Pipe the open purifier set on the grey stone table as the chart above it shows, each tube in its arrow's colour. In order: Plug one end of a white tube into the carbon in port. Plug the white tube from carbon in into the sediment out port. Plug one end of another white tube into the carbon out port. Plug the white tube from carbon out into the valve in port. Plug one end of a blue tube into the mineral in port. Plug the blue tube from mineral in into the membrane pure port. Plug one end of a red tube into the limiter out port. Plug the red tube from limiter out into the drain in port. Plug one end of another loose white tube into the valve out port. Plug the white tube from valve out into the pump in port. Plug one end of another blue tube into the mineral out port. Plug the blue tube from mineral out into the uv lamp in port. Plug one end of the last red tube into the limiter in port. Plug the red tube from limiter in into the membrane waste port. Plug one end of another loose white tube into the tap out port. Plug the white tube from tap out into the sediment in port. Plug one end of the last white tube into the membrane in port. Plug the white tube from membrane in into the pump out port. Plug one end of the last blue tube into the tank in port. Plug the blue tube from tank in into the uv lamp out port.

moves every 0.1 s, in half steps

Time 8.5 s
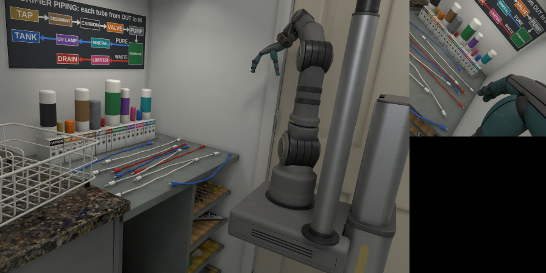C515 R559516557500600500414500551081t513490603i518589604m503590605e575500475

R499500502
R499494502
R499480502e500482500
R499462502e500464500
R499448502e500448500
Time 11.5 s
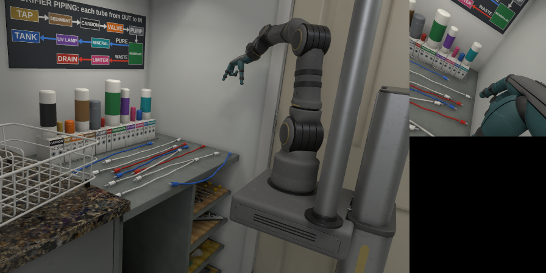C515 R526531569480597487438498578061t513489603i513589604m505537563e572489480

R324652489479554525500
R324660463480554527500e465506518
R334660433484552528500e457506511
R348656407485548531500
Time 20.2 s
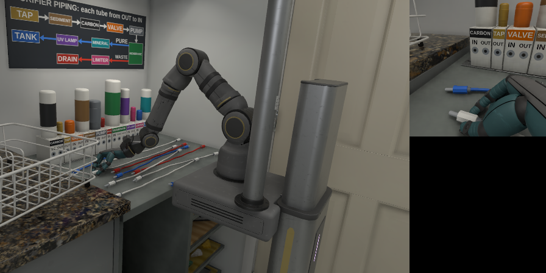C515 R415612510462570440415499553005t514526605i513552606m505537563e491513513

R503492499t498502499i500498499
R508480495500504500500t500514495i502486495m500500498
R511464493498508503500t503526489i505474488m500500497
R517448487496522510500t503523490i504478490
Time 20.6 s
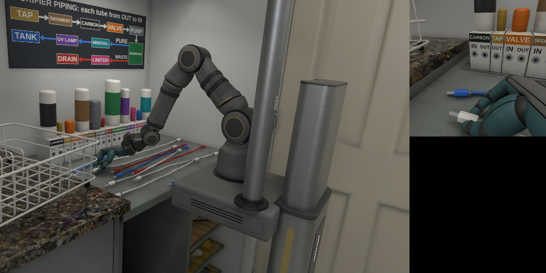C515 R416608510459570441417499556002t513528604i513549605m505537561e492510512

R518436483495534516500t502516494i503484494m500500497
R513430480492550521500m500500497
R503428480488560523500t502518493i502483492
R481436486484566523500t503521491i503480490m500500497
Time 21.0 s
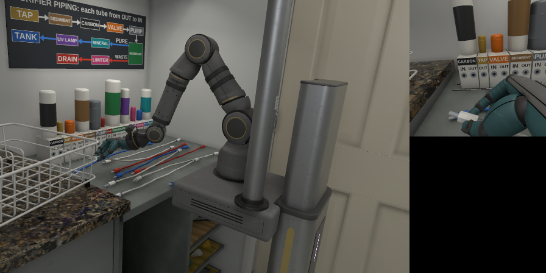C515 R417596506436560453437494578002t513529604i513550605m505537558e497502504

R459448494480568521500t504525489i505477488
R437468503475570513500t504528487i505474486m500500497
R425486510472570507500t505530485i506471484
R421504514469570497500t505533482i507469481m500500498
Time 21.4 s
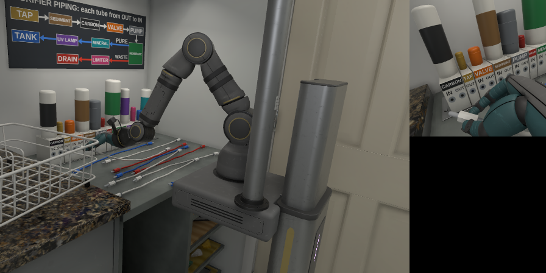C515 R406590508417550476474502597002t513529604i514549605m506537555e495502495

R422514516469570490500m500501498
R424522517467570482500
R427526516466570475500
R432530515467568470500
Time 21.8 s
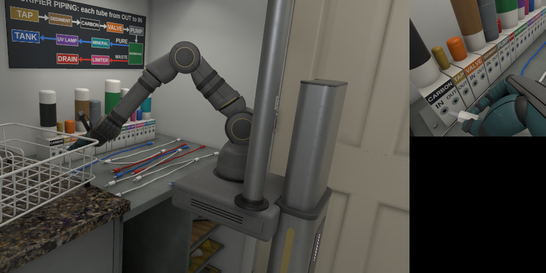C515 R392594511418557502516521596002t513530604i513549605m506538553e486509490

R441534513471564468500
R455536508477552469500
R468532506482540475500
R481522505489524484500
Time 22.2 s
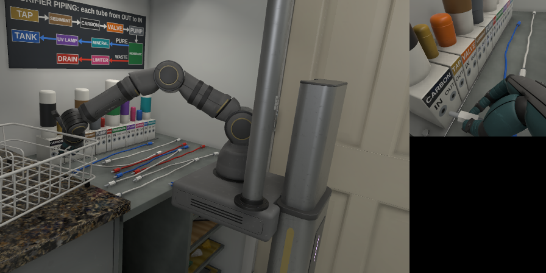C515 R385601513432571516548528583002t513530604i513549605m506538553e475524491

R488512504t505527487i506474486m500500499
Rt504519492i504481491
Rt504515494i503485494
R501500503500500500500
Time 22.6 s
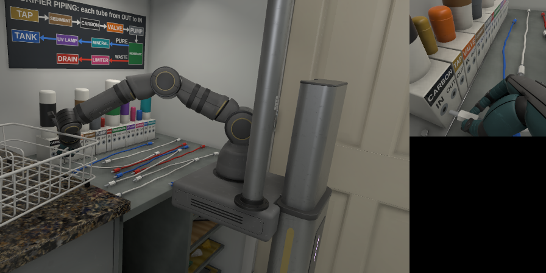C515 R384602513433573517551528581003t515529604i513550605m506538552e473529491

Rt502515495
hold
R502498501
hold
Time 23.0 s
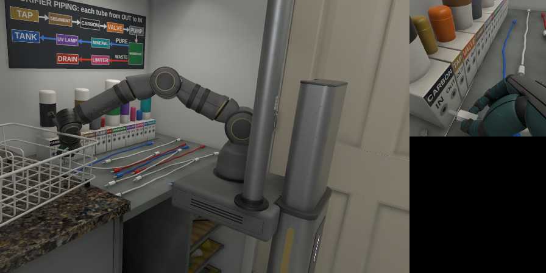C515 R384602513434573517551528581003t515529604i515550605m506538552e473529491

hold
R496498502500502500500
R492498505498504499500
R490498505
R489500507
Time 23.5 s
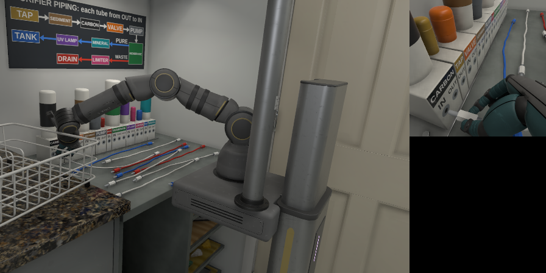C515 R383602514434573518553528580003t515529604i515550605m506538552e472530491

R490498508500502500500
R493498507
hold
hold
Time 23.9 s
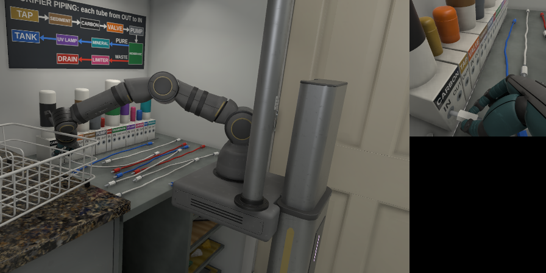C515 R381602515435573518553528580003t515529604i515550605m506538552e472532491

hold
R495500504
R491500506
R485498509t503517494i501482493
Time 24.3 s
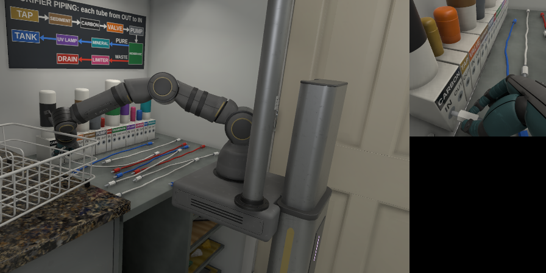C515 R381602515435573518553528580003t514529604i515550605m506538552e471533491

R479498511502500501500t504521492i502479491m500500501
R475496510501500503500t506524489i505476489
R476498509501500503500t505526487i506473486
R474494508t506529485i506469483
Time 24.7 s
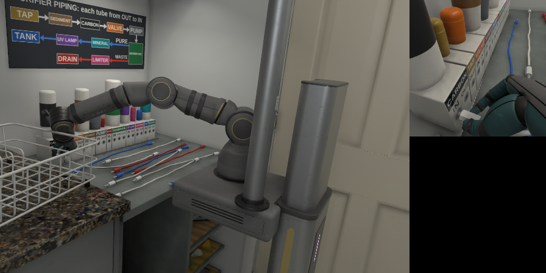C515 R378601516434573519554528580001t513531604i513551605m506538553e470537491

R473496509502498504500t504531482i507467480
R471496508t504530483
R471498508
R475496506i508464480
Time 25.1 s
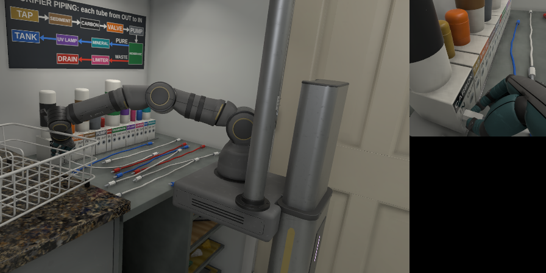C515 R377601516434573519554527580000t511534602i513554606m506538553e469541490

hold
R487498506
R497500505499498502500
R504502505
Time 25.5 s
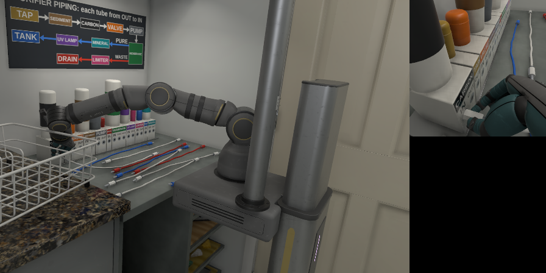C515 R377601516434573519554527580000t511535602i512554606m506538553e469540490

R509504505498500499500
R509504505
hold
Ri507467481
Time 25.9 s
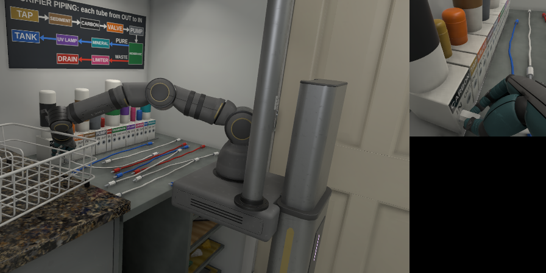C515 R378601516435573519554528579000t513532603i513551606m506538553e470537491

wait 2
Rt501517493i503482493
Rt499500500i499500500
R503502502t500499500i500501500
R503500502t500499500i500502500
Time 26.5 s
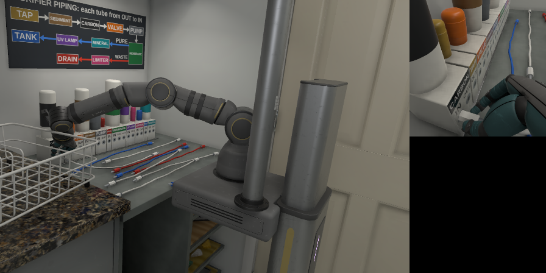C515 R378601516435573519554528579004t513529604i513553606m506538553e470537491

R503496502t500499500i500502500
R507486504t500499499i500503500
R522472506500502500500t500495500i500504500m500499503
R539458512500508500500t499494500i500502500
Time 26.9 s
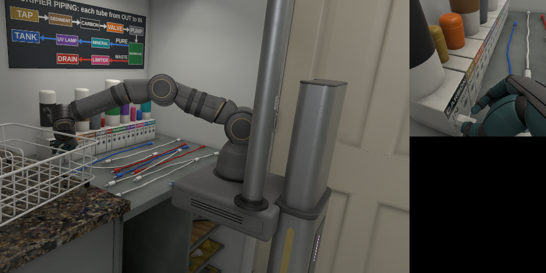C515 R380599517435573519555527579009t513526604i513556606m506537554e471534492

R564452523501520498500t500495501m500499506
R581454536503534495500m500498504
R595462547504548493500m500498504
R602470556505558491500t500501500m500499503
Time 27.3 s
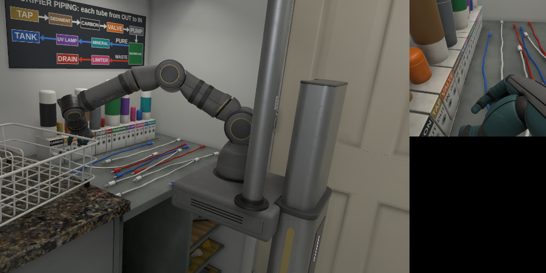C515 R394592523442574533570525567012t513522605i513556606m506535559e476523494

R606480561505566491500
R607486563506570490500
R606492565506570490500m500501501
R606496568506570490500e501502517
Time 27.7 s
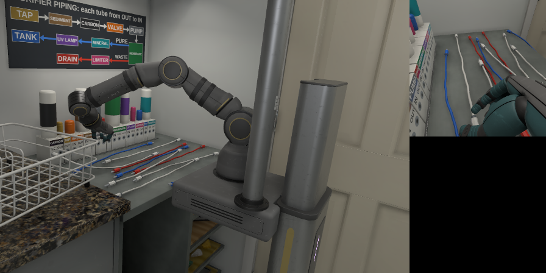C515 R413589535464575555592519534011t513523605i513556606m506535561e478521497

R605500570506570490500e500508523
R602502570506572490500m500501501
R600506571506572490500
R598510570508570491500
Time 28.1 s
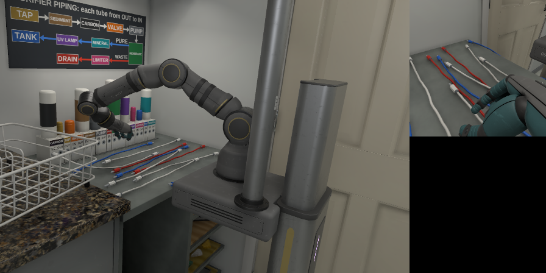C515 R432590547495574567599513494011t513523605i513556606m506536562e478522502

R593512567507566493500
R584514561507560493500
R569516552504550493500
R555518541503538495500
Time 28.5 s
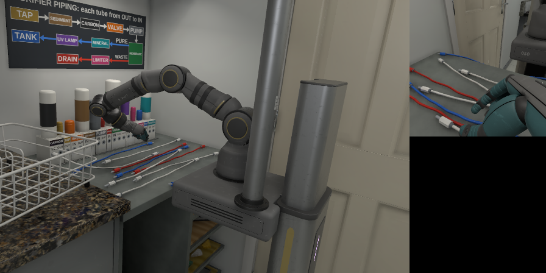C515 R446592557521571567591510461011t513523605i513556606m506536562e479527509

R535516526502522497500
R519514514501510498500
R509508505
R503504502
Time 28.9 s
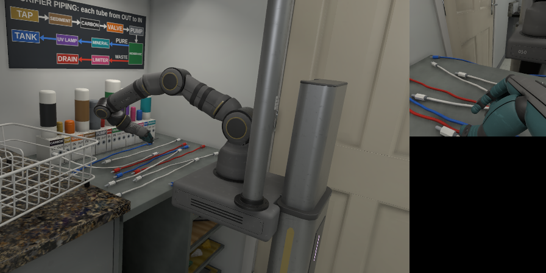C515 R450595560527570566589509455011t513523605i513556606m506536562e479529512

hold
hold
R505514510499496497500i500498500
R510532522496492495500t500505499i500494499
R517552534495488492500t500502500i500498500
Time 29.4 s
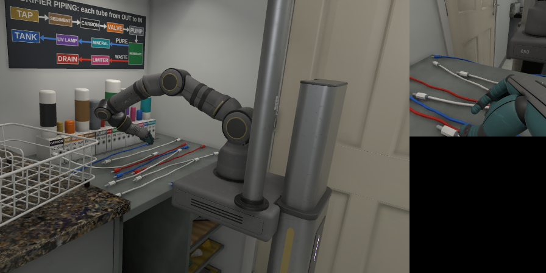C515 R451597561526570566590508456010t513523604i513555606m506536562e479530513

R521562541495484490500
R523562542495484490500
R521554539495486492500i500501500
R514538530498490496500
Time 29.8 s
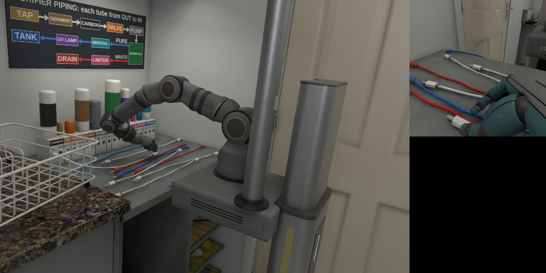C515 R454607568525571566593501464008t513525604i513554606m506537562e478536516

R509522520
R500508512
R492502509500500500500
R486498510
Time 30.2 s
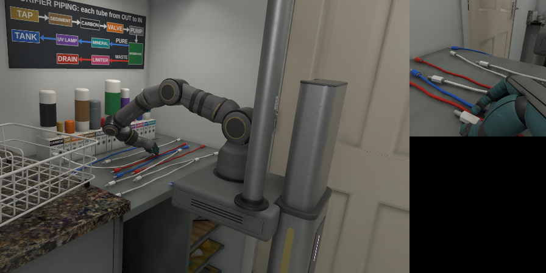C515 R455610571524571566594500466008t513525605i513554606m506537562e478538517

R485498509
R488500509
R490500505
R499504502
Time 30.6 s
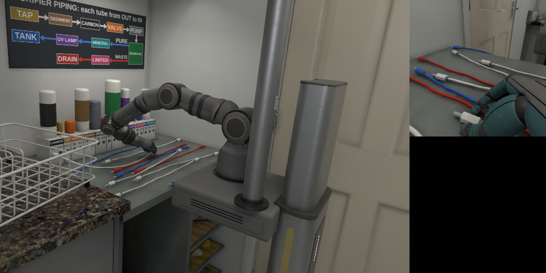C515 R452610572524571566594500466008t513525605i513554606m506537562e477542517

R503508499
R506514499
R503514499
hold
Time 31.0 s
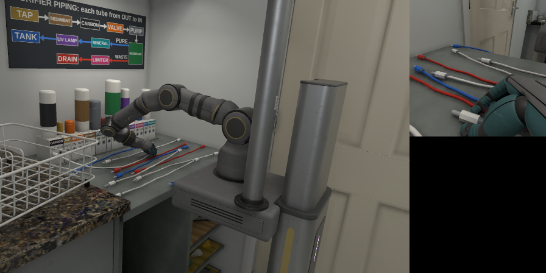C515 R453612572524571566594500466008t513525605i513554606m506537562e477543517

hold
hold
Rt498499500i499500500
Rt498501500i499499500
R501506503t499505500i500495500
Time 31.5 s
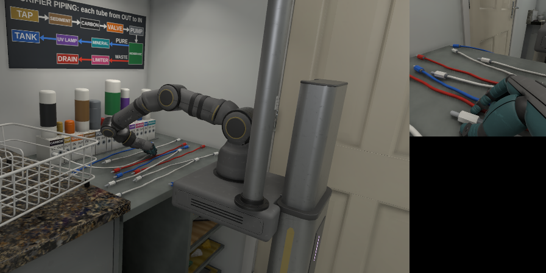C515 R453612572524571567594500466009t514525605i513554606m506537562e477543517

hold
Rt499506500i500494500
Rt499506500i500492500
R500502504t500509497i501489496
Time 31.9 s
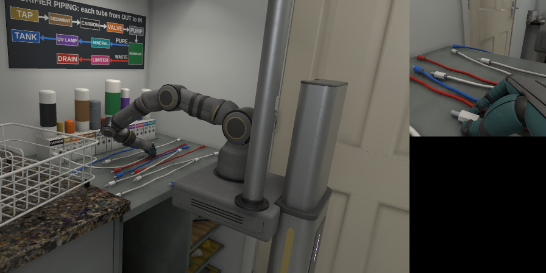C515 R453612572524571567594500466004t513528605i513552607m506537562e477543517

R499494502t502522491i504476489m500500498
R496478500499496502500t504532482i507466479m500500497
R491456495500490500500t504534481
R479438485498478499500t503527487i505474487m500500497
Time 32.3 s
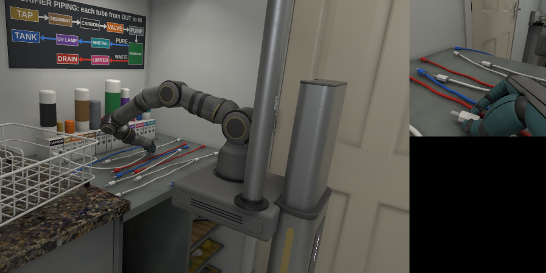C515 R452608571522571567595500470001t513530605i513550606m506537560e477540517

R465430474498464499500t501519492i503482492m500500497
R448434463496450500500t501516493i503484493e506424452
R436440456497438498500m500500497
R427452450497432498500t501516494
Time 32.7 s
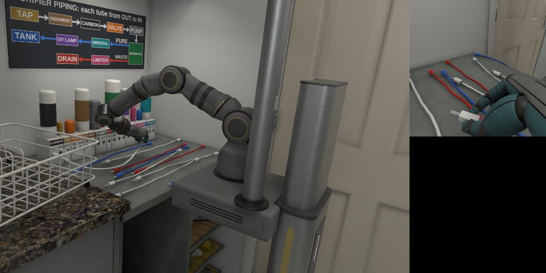C515 R444598566505572569600499494002t513529604i514550606m506537557e479527510

R421462449497428498500
R417472449496428500500t502516494m500500498
R414480452496428500500
R412492453496428500500
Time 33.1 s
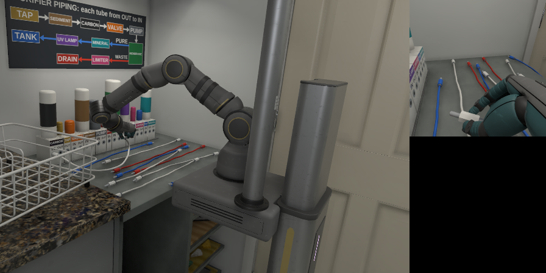C515 R428592557476574563593499537002t512529604i514550606m506537554e481519503

R411500457497428498500t503517494m500501498
R414514464497428498500t504519493i502482492
R421528472496432500500t504523491i503478490
R438538486496440500500t504526488i504475488
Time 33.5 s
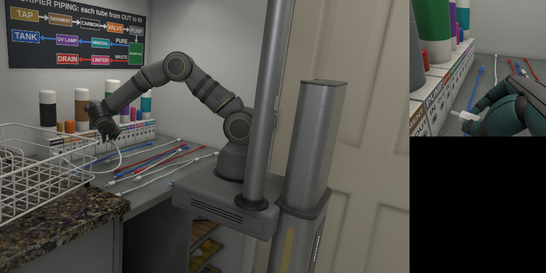C515 R411595549451576544566499575002t513529604i513550605m506538553e481516500

R454544498496452500500t505529486i506473486
R472538507497468501500t505532483i507470483
R486528508497482501500t505533482i507468481
R494514506
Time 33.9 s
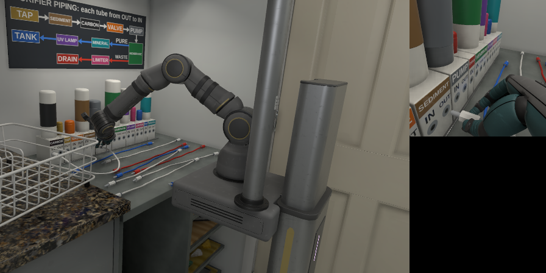C515 R405601549444576533550500586002t513530604i513550605m506538553e481518501

Rt504526488i505475487
Rt503518492i504481492m500500499
R502500501500500500500t503516494i503484494
hold
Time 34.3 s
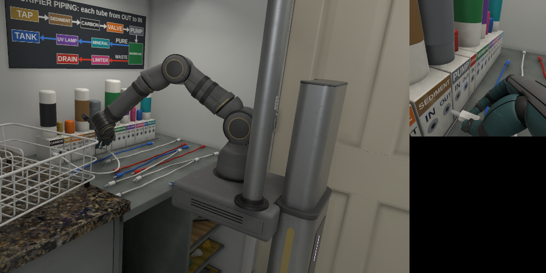C515 R405602549444576532550500587002t514529604i513550605m506538552e481518502

hold
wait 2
R502498501
hold
hold
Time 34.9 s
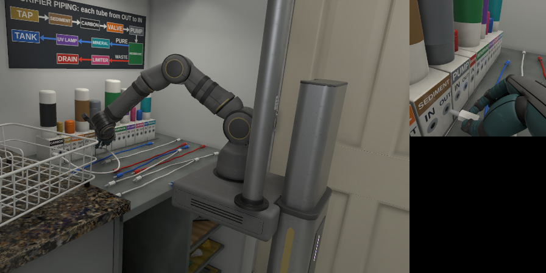C515 R406602549444576532550500587003t514529604i515550606m506538552e481518502

hold
R498500503500504500500
R495500504500506500500
R491502506500506500500
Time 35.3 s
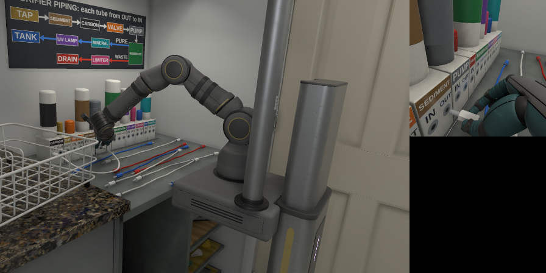C515 R405602550445576534552500585003t514529604i515550606m506538552e480519502

R489500507500504500500
R491500506
R494498506500502500500
R497498505
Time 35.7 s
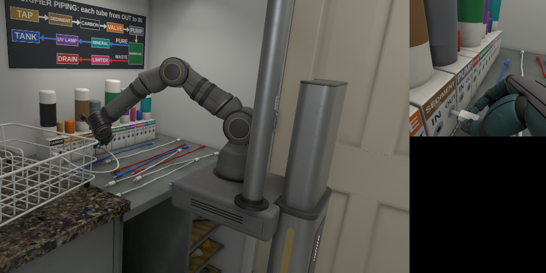C515 R403602550445576534553500585003t514529604i515550606m506538552e479521502

R498498503
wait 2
R496500502
R491500506500502500500
R484500507
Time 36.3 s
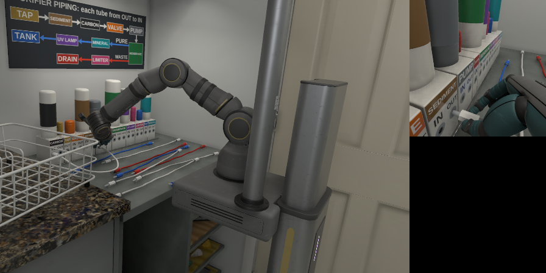C515 R403602551446576535554500584003t514529604i515550606m506538552e479522502

R479498508t503520492i502480491m500500501
R475500506501498503500t504523490i503477489
R475500506t505526488i504473486
R472500504t506528486i505470484
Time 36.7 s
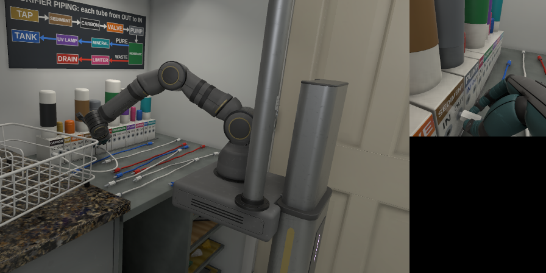C515 R401602551445576535554500584001t512531604i513551606m506538552e477524503

R472500504501496503500t507530484i507467481
R470500503t505531483i508466480
R473502502
R474500500
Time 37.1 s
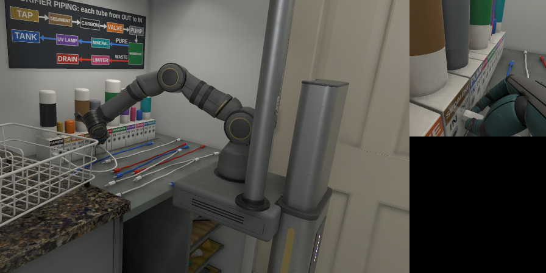C515 R399601552445576535554500584000t511533603i513553606m506538553e477526503

hold
R485502502
R493502503499498502500
R502502504498498499500
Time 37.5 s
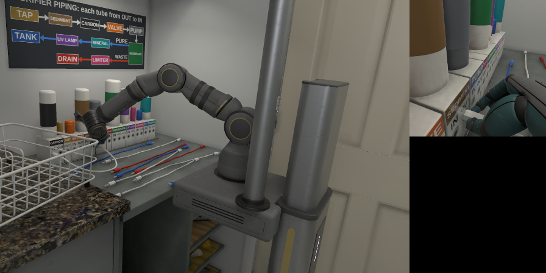C515 R399601552445576535554500584000t511534603i512554606m506538553e477526503

R509502505498500499500
hold
R504502505
hold
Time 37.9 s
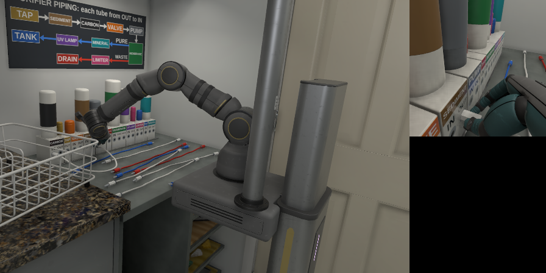C515 R400601552445576535554500584000t513532603i513552606m506538553e477524503

hold
R502502504t502524488i505473487
Rt501509497i502490497
R503502502t500499500i500501500
Ri499502500
R502498504t499499500i499502500
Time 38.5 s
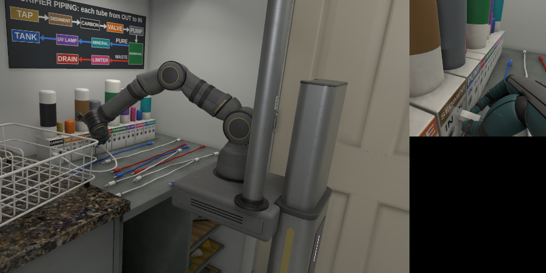C515 R400602552445576535554500584005t513529604i513553606m506538553e478524503

R501496503i499503500
R504488500502496501500t500495500i500505500m500500501
R508480498504490505500t500494500i500503500m500500502
R515472498509478515500t500494500m500499506
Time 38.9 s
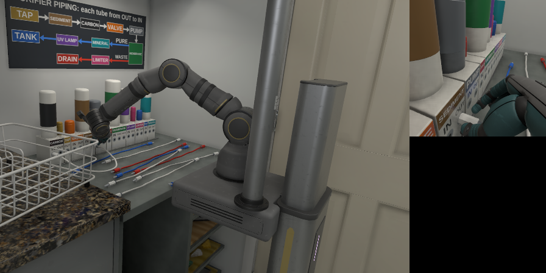C515 R401599552443575534551500586011t513524604i513557606m506538554e479522503

R521466496514464523500t500497500i500499499
R528466496520450529500
R533468497524438529500
R539472498528432527500m499500502
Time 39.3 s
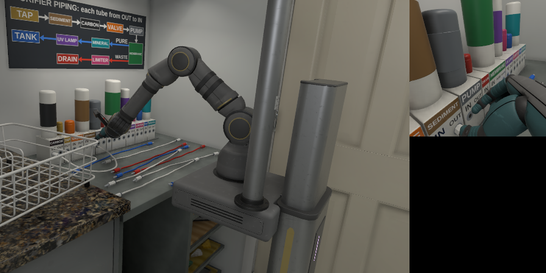C515 R405593551423560523524494597012t513522604i513556605m506537558e485512500

R540476499528428520500
R542480497525426513500
R540484499523424505500m500500502
R541490502518424494500
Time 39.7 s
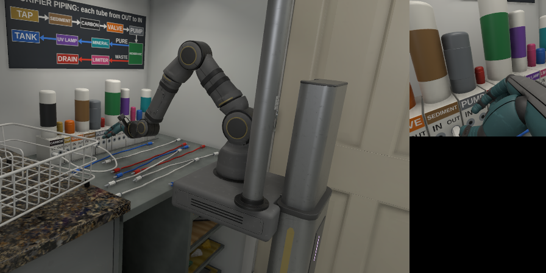C515 R412590550415553496482479596012t513522604i513557605m505536560e493507505

R542496505513424487500m500500502
R542502507506424478500
R539506510502424471500
R532512513497428467500
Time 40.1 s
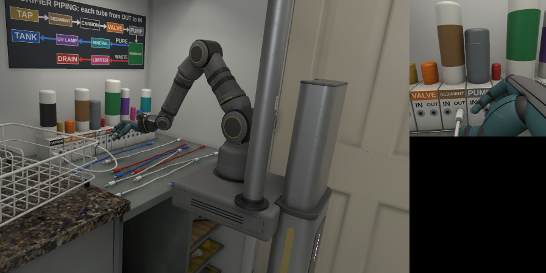C515 R419590550433564463440482578012t513522604i513557605m505536562e501505514

R527518514493434465500
R518520513490446470500
R513522510490458475500
R507518504493474484500
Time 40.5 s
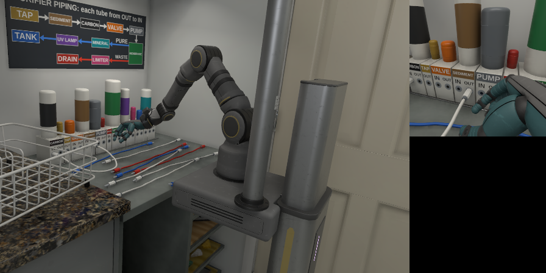C515 R423594551459570442417498556012t513522604i513557605m505536562e502509521

R503512502
R500504500499496497500
hold
hold
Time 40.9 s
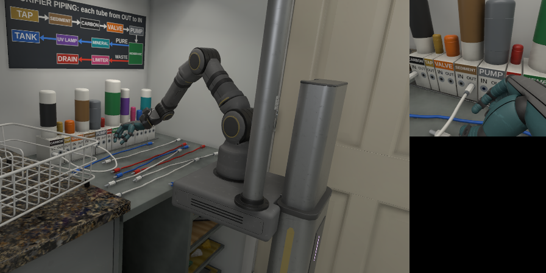C515 R424595551462571440415500553012t513522604i513557605m505536562e500511522

hold
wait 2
R496514491
R489528479
R482548468
